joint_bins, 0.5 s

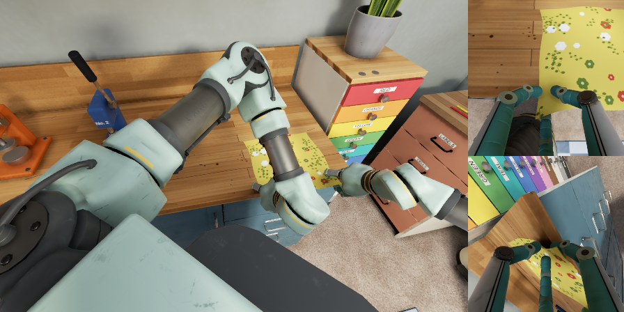R joints 75 30 -96 101 -145 53 87, 571 -8 841, 46 45 -77, -88 35 -32, 19, tips 0 -18 146, 15 9 145, -15 8 146. L joints 94 8 -128 126 -159 120 69, 409 150 840, 46 45 -77, 88 -34 32, 16, tips 0 17 146, 14 -8 146, -13 -8 146. Torso joints 343. Camera 79 55 1376, 55 35 -76, 55 -83 1

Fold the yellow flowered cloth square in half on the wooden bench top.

127 131 128 132 126 129 129 20 128 132 129 127 128 129 130 127 129 127 126 128 128 128 129 130 0 128 115 121 112 137 118 144 137 118 128
